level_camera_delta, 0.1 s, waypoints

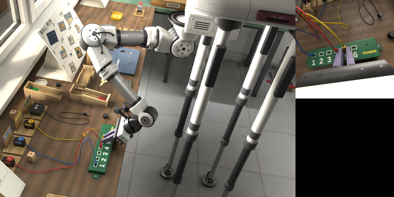R -58 987 874, -70 71 7, 10 1 99, 11. Base. Camera 1764, 8 65 76, 99 -12 0

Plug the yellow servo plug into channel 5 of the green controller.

R500509501500500499489 B500500500
